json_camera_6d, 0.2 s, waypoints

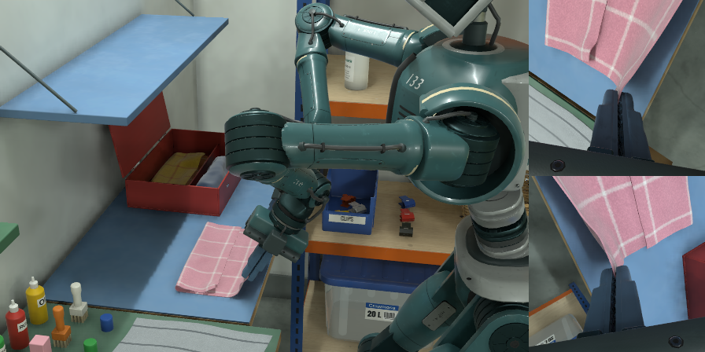R 17 79 1588, -46 72 53, -85 -53 0, 2. L -27 180 1369, -51 78 37, 86 50 13, 2. Base. Camera 799, 0 -91 -42
{"right": {"position": [0.017, 0.079, 1.588], "rotation": [-0.280, 0.448, -0.849, -0.845, -0.535, -0.004], "gripper": 0.002}, "left": {"position": [-0.027, 0.180, 1.369], "rotation": [0.083, -0.384, 0.920, 0.857, 0.498, 0.131], "gripper": 0.002}, "base": [0.000, 0.000, 0.000]}

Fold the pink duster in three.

{"right": {"position": [0.005, 0.070, 1.588], "rotation": [-0.257, 0.458, -0.851, -0.902, -0.431, 0.040], "gripper": 0.000}, "left": {"position": [-0.040, 0.172, 1.368], "rotation": [0.106, -0.370, 0.923, 0.914, 0.402, 0.056], "gripper": 0.000}, "base": [0.000, 0.000, 0.000]}
